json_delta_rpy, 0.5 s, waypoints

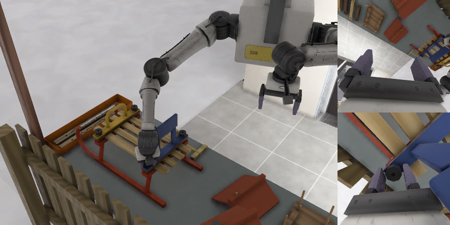R 579 -412 206, -23 -15 -96, -55 83 0, 44. L 599 63 625, 0 0 -100, 0 -100 0, 94. Base. Camera 1547 21 1298, -75 -26 -62, -31 95 -2

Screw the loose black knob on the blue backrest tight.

{"right": {"position": {"x": -0.6, "y": 1.9, "z": 0.0}, "rotation": {"roll": 0.0, "pitch": 0.0, "yaw": 10.8}, "grip": 0.25}, "left": {"position": {"x": 0.1, "y": 0.2, "z": -0.4}}, "base": {"forward": -0.1, "left": -0.1, "turn_left": 0.0}}
